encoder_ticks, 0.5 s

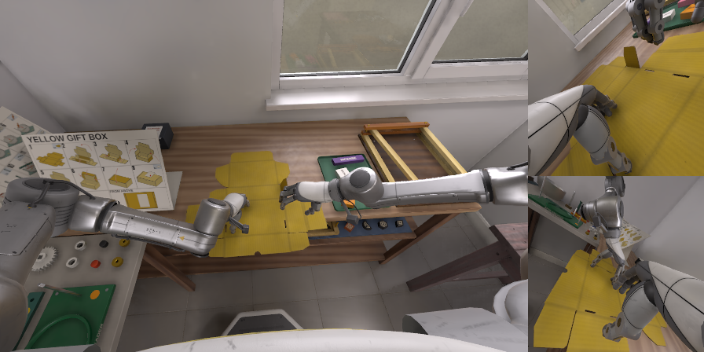R joints 51 68 -94 111 -43 5 99, 470 -138 92, 10 24 -96, 31 91 26, 69, tips 12 8 134, 25 93 135, 6 93 135, -11 94 131. L joints 54 41 -102 117 4 -65 97, 495 52 17, 1 0 -100, -94 35 -1, 92, tips 10 5 133, 25 -109 136, 6 -97 134, -11 -105 131. Torso joints 808. Base. Camera 127 -7 701, 63 -5 -78, -8 -100 0
2624,2817,984,3307,1555,2103,3177,69,12,8,134,25,93,135,6,93,135,-11,94,131,2662,2518,887,3374,2091,1311,3149,92,10,5,133,25,-109,136,6,-97,134,-11,-105,131,808,0,0,2048

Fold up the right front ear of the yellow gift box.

2304,2834,1240,3330,1577,2148,3008,69,12,8,134,25,93,135,6,94,135,-11,94,131,2649,2514,885,3352,2077,1328,3154,76,10,-3,134,25,-108,136,7,-103,136,-11,-105,131,807,0,0,2048
